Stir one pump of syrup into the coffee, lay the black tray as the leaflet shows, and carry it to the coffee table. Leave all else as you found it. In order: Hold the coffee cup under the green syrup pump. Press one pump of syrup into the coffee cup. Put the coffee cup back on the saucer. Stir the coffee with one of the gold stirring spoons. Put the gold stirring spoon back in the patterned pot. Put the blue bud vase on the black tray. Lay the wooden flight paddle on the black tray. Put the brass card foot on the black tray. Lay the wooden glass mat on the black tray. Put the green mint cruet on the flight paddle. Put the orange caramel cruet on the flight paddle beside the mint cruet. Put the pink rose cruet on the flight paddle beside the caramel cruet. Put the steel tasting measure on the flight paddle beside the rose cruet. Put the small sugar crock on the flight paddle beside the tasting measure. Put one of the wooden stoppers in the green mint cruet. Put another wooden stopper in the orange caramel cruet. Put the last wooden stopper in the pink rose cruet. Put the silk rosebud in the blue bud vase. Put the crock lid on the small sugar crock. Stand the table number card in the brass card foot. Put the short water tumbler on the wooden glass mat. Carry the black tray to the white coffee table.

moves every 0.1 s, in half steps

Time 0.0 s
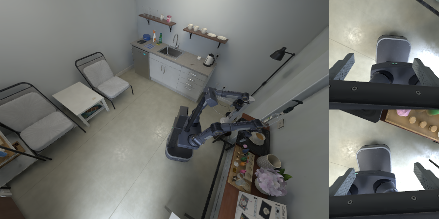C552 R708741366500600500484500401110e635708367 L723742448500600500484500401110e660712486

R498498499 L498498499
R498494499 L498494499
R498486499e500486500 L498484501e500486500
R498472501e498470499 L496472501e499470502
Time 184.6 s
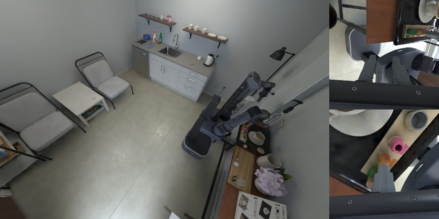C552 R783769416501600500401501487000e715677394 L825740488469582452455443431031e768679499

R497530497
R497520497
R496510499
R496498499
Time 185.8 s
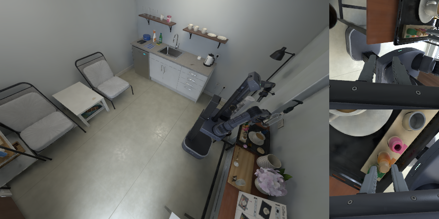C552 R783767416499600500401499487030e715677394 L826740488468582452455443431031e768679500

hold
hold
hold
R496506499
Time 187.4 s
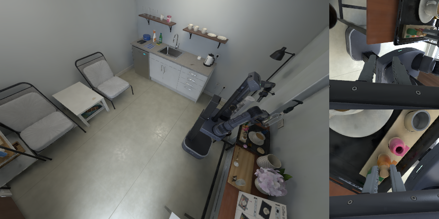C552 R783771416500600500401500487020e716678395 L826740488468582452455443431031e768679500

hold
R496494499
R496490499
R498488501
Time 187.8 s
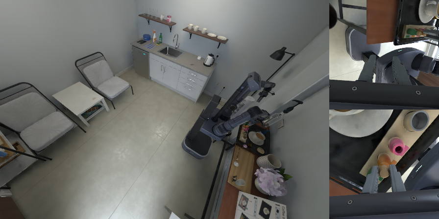C552 R783770416500600500401500487020e716678394 L826740488468582452455443431031e768679500

hold
hold
hold
R497504497
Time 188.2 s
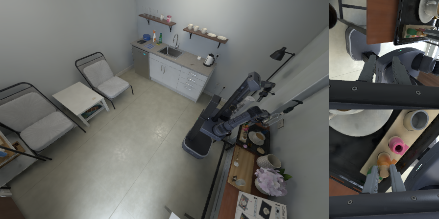C552 R783770416500600500401500487020e716678394 L826740488468582452455443431031e768679500

R497508497500500500510
R496506499500500500509
hold
hold
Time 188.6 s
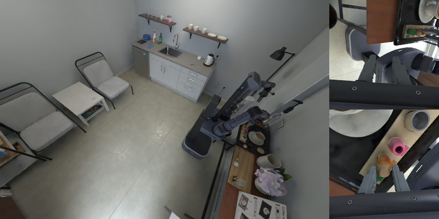C552 R783771416500600500401500487029e716678395 L826740488468582452455443431031e768679500

R498496499
R498478499
R493458496
R468448479
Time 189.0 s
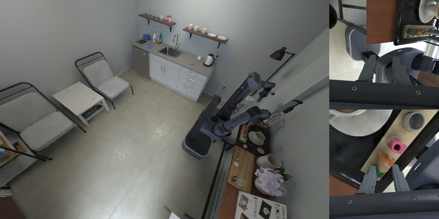C552 R782765416500600500401500487029e714677394 L826740488468582452455443431031e768679500

R445448459
R427452446
R419458440
R419464438
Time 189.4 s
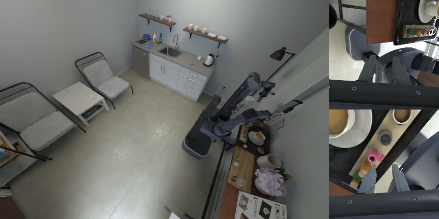C552 R767756404500600500401500487029e697674384 L826740488468582452455443431031e768679500

R418466433
R420470428
R421474424
R424482418
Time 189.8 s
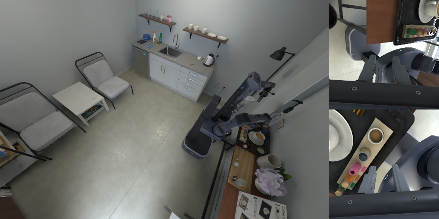C552 R753750391500600501401500487029e677676374 L826740488468582452455443431031e769680499

R427488415
R433494417
R434500411
R439506410
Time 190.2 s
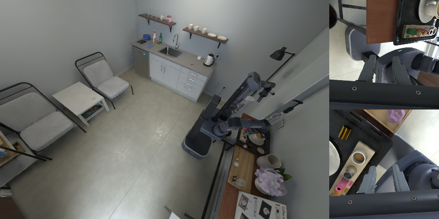C552 R736749370500600501401500487029e660682367 L826740488468582452455443431031e768680499

R441514408e443528487
R445524409
R449534408
R455542412
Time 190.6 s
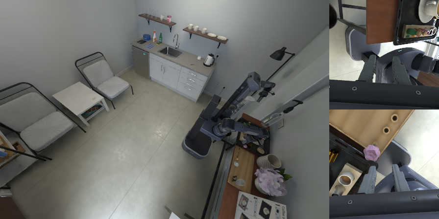C552 R725755351500600501401500487029e650688366 L826740487468582452455443431031e768679499

R461550411
R466558415e511492507
R472564416e528484505
R473566419e552472507
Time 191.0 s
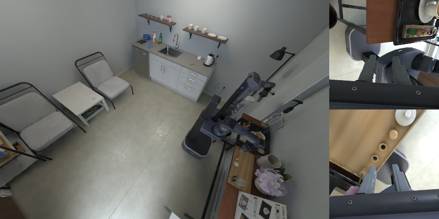C552 R718768333500600501401500487029e652686368 L825740487469582452455443431031e768680500

R475564421e576462511
R479550437
R486536451
R492518473
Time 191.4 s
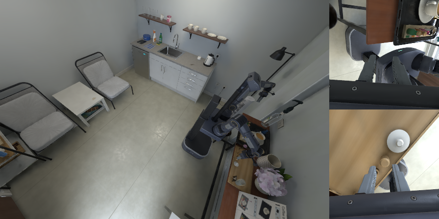C552 R714778321499600501401500487029e669679371 L826740487468582452455443431031e768679500

hold
R497500497
hold
hold
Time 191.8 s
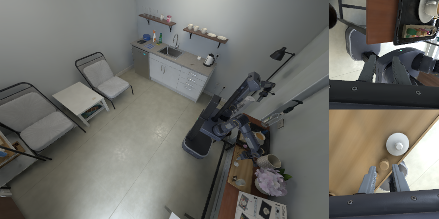C552 R714778320500600500401500487029e672678371 L826740487468582452455443431031e768679500

hold
hold
hold
R499498504
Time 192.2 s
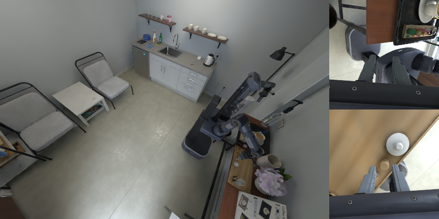C552 R714778320500600500401500487029e672678371 L826740487468582452455443431031e768679500

hold
R498500501
hold
hold
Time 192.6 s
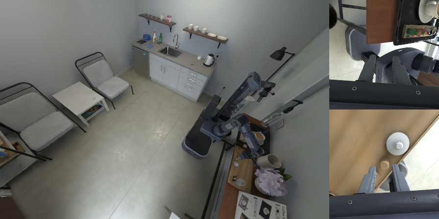C552 R714778321500600500401500487029e671678371 L826740487468582452455443431031e768679500

R498514501
R498528501499500498500
R498534501
R498532499
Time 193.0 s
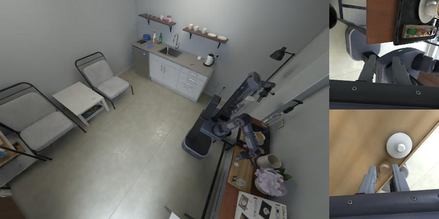C552 R714784321501600500401501487029e678677372 L826740488468582452455443431031e768679500

R498520499
R498506501500500500500
hold
R498498499500500500471
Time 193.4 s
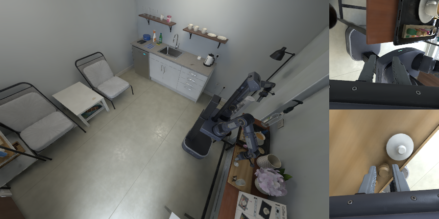C552 R714786321500600500401500487029e683676372 L826740487468582452455443431031e768679500

hold
hold
R498500501
hold
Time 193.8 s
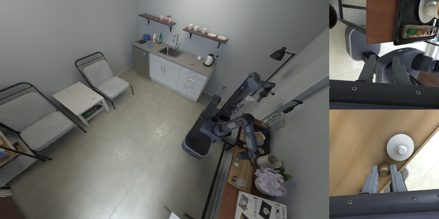C552 R714786321500600500401500487021e683676372 L826740487468582452455443431031e768679500

hold
R498496501
R499476502
R500456506
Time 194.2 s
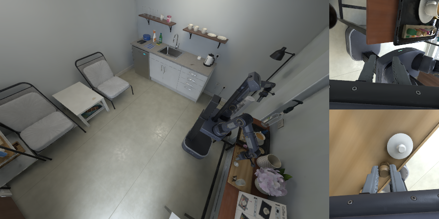C552 R715784321500600500401500487020e680677372 L826740487468582452455443431031e768679500

R506444526e378528483
R511440546502502501500
R515436562500504500500
R518434575500504500500
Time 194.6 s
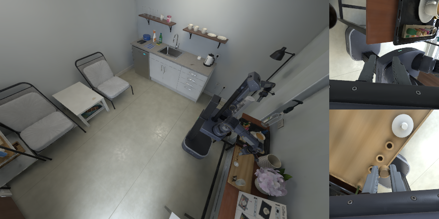C552 R718769331501600499401501489020e655684368 L826740487468582452455443431031e768679500

R522434584500504500500
R525438587502504501500
R532446591502504501500
R540456593504504501500e513498489
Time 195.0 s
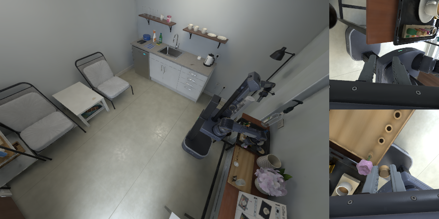C552 R724757349501600499400501492020e647688367 L826740488468582452455443431031e768679500

R546466593504504501500
R552474594502506501500
R556486593502506501500
R561494592502506501500
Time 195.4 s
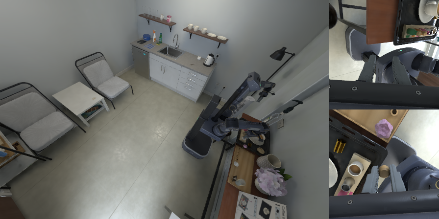C552 R736752368500600499400500496020e656684367 L826740488469582452455443431031e768680500

R565500591
R566506587502504499500
R571512584502506499500
R573518579502506501500
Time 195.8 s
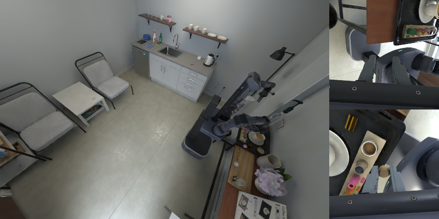C552 R750753386500600499400500500020e673678371 L826740488469582452455443431031e768680500

R578524574502504501500
R579528568502504499500
R582532565502504499500e598492554
R581534560501504498500
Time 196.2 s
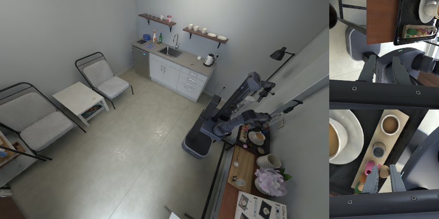C552 R768759400500600499400500503020e693674381 L826740488469582452455443431031e768680500

R568530551
R547522535
R526512519502502499500
hold
